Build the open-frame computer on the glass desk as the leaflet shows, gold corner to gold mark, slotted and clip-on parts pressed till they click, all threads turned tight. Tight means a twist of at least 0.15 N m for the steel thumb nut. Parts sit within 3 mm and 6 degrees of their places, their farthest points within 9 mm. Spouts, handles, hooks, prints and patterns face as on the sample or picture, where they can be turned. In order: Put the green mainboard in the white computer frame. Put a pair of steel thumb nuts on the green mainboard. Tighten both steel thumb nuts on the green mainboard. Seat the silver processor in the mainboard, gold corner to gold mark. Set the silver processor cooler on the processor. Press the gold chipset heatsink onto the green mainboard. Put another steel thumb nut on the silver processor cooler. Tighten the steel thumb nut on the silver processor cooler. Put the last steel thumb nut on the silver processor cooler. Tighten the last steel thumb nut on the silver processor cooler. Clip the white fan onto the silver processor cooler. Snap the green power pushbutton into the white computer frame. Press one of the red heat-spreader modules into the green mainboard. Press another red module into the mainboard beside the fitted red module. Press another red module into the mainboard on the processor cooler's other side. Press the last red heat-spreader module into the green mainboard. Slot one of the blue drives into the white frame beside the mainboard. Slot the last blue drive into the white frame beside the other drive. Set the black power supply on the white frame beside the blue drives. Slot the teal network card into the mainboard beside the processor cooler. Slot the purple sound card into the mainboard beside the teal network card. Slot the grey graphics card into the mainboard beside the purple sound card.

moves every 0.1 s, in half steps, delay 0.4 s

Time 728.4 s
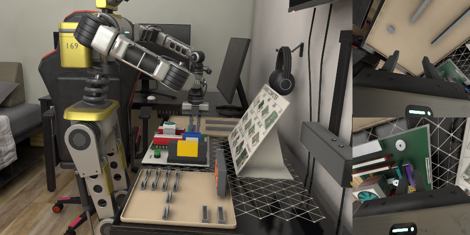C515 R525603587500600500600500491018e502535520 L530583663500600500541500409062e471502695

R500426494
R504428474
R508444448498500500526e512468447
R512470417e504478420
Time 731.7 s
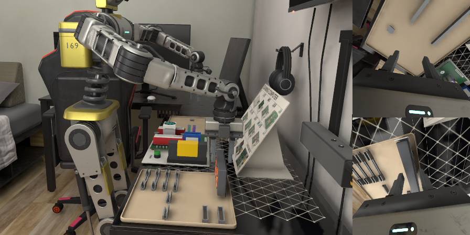C515 R540596483500600500600500493040e476520456 L530583662500600500541500409062e471501695

hold
R500500500500500500460
hold
hold
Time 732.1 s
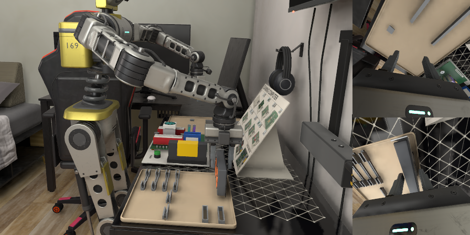C515 R540599483500600500600500493040e477522457 L530583663500600500541500409062e471501695

hold
hold
hold
R500494500
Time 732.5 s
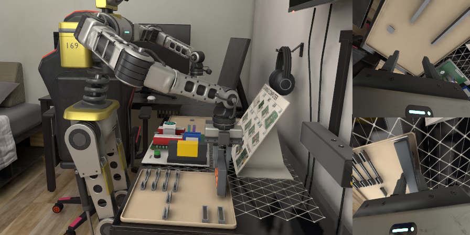C515 R540600483500600500600500493025e477522457 L530583663500600500541500409062e471501695

R500484500
R502462500
R502442504
R503428514e503472492
R504430530e512472499
R510448563e527484514
R515468595e546498533
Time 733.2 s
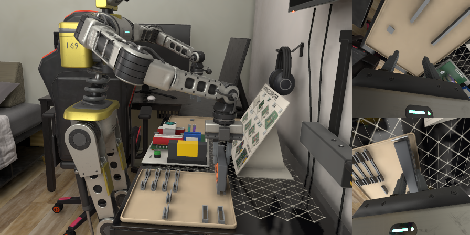C515 R540594483500600500600500493025e476520456 L530583662500600500541500409062e471501695

R518482614e557506548
R520486620500502500500e558508556
R517488624e560508564
R515488623e557508570
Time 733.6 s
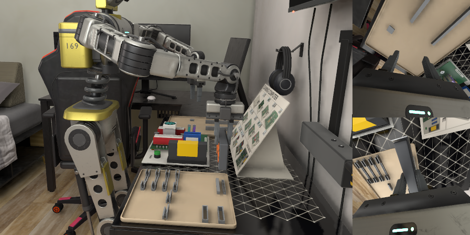C515 R541582493500600500600500493025e479515456 L530583662500600500541500409062e471502695

R507488623e553504574
R497488622
R486490619
R475490621
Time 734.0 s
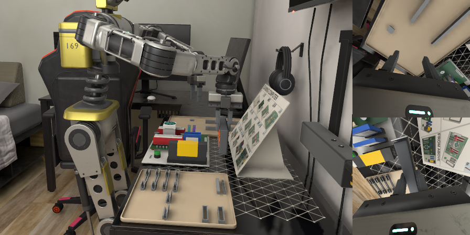C515 R545579519500600500600500492025e491517468 L530583662500600500541500409062e471502695

R469488620
R469488620
R472490616
R472496610e516498587
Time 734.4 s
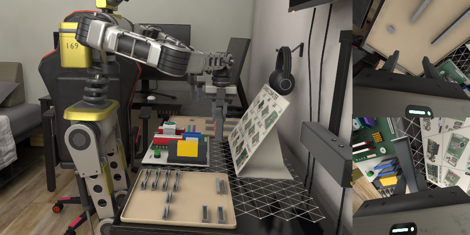C515 R543577545500600499600500492025e501518484 L530583663500600500541500409062e471502695

R478514587
R484534559
R492554530
R497562510
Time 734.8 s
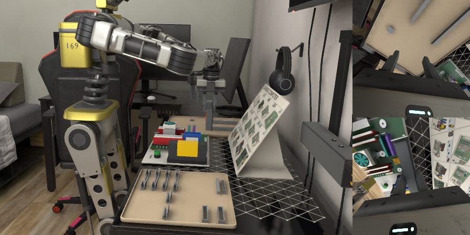C515 R537575571500600500600500492025e507520503 L530583663500600500541500409062e471502695

R500550500
R500532498
R500514498
hold
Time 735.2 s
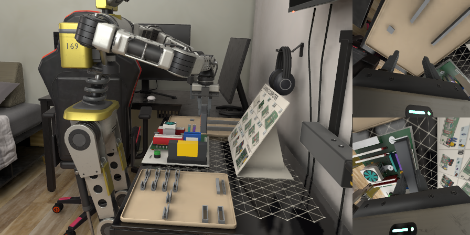C515 R534584582500600500600500492025e507523515 L530583663500600500541500409062e471502695

hold
R500504500500502500500
R500508500
R500512500500502500500
